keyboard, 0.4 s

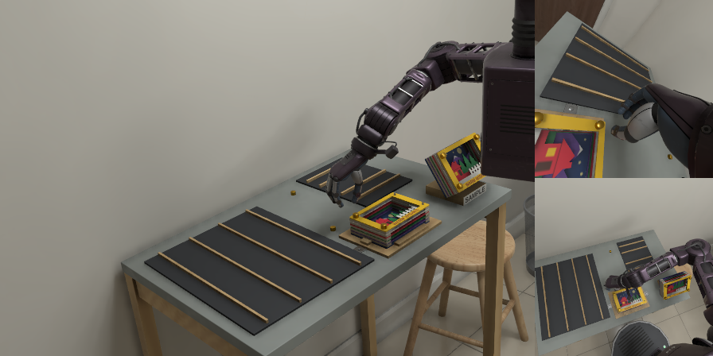R 104 741 1431, 0 100 0, -97 0 -23, 21, tips 13 22 105, 18 56 106, 4 56 106, -10 56 102, -24 58 92. Base. Camera 834, -5 42 91, 99 11 0

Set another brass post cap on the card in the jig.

> a30 f45 w24 q4
